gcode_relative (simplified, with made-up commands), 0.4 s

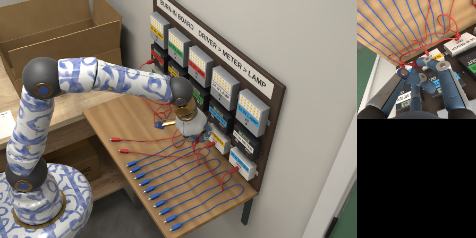R 539 -142 168, 33 8 -94, 80 51 32, 18, tips 0 28 99, 11 2 143, -11 3 143. Base. Camera 25 -831 1053, 40 61 -68, 85 -53 2

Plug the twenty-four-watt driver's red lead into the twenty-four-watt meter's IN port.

G91 G1 X40.3 Y-54.8 Z-5.0 A8.6 B-6.5 C-23.4 S2.7
